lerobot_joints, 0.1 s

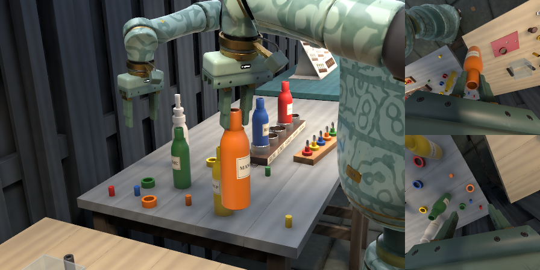R joints 108 36 -111 71 -112 99 -119, 579 -298 257, 6 -11 -99, 86 52 0, 68. L joints 108 35 -87 102 139 -105 23, 446 100 354, 4 -20 -98, 98 19 0, 27. Torso joints 419. Base. Camera 662 850 593, -19 -93 -32, -97 22 -5
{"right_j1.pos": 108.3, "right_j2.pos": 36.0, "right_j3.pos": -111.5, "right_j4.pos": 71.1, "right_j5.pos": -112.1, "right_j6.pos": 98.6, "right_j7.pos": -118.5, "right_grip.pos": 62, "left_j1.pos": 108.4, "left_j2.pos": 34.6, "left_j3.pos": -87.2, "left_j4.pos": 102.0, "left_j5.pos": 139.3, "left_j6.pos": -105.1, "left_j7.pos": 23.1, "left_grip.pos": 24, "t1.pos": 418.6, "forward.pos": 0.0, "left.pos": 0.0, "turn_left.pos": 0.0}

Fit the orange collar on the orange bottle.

{"right_j1.pos": 107.9, "right_j2.pos": 36.1, "right_j3.pos": -111.5, "right_j4.pos": 71.2, "right_j5.pos": -112.1, "right_j6.pos": 98.1, "right_j7.pos": -119.1, "right_grip.pos": 62, "left_j1.pos": 108.5, "left_j2.pos": 34.7, "left_j3.pos": -87.1, "left_j4.pos": 102.0, "left_j5.pos": 139.4, "left_j6.pos": -105.1, "left_j7.pos": 23.0, "left_grip.pos": 0, "t1.pos": 418.7, "forward.pos": 0.0, "left.pos": 0.0, "turn_left.pos": 0.0}
